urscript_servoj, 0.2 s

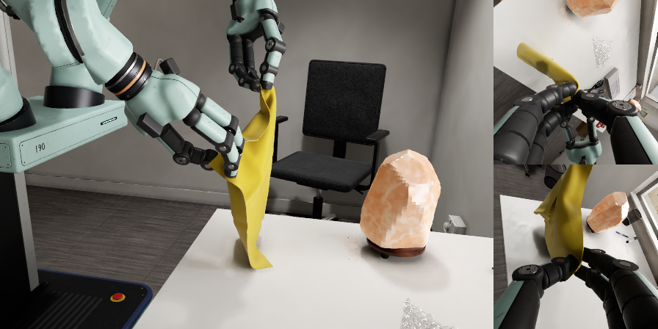R joints 42 30 16 98 25 41 -63, 675 -399 943, 55 48 -68, 84 -30 46, 0, tips 0 -8 177, 15 8 179, -15 7 179. L joints -45 53 -25 72 -130 -47 -17, 700 -227 1047, 29 -56 -78, 74 -38 55, 0, tips 0 7 178, 15 -8 179, -15 -7 179. Torso joints 476. Camera 836 -1019 1138, -19 93 -30, 98 21 2
servoj([0.7399, 0.5210, 0.2856, 1.7034, 0.4343, 0.7082, -1.0958]) # right
rq_move(255) # right
set_thumb([0.000, -0.008, 0.177]) # right
set_index([0.015, 0.008, 0.179]) # right
set_middle([-0.015, 0.007, 0.179]) # right
servoj([-0.7839, 0.9261, -0.4397, 1.2514, -2.2737, -0.8164, -0.2967]) # left
rq_move(255) # left
set_thumb([0.000, 0.007, 0.178]) # left
set_index([0.015, -0.008, 0.179]) # left
set_middle([-0.015, -0.007, 0.179]) # left
set_torso([0.476])

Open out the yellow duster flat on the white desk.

servoj([0.6120, 0.4940, 0.2076, 1.6530, 0.3342, 0.6349, -0.9926]) # right
set_thumb([0.000, 0.005, 0.171]) # right
set_index([0.015, -0.001, 0.175]) # right
set_middle([-0.015, -0.005, 0.174]) # right
servoj([-0.7522, 0.9264, -0.4230, 1.2907, -2.2321, -0.6943, -0.3565]) # left
set_thumb([0.000, -0.006, 0.172]) # left
set_index([0.015, 0.003, 0.175]) # left
set_middle([-0.015, 0.002, 0.175]) # left
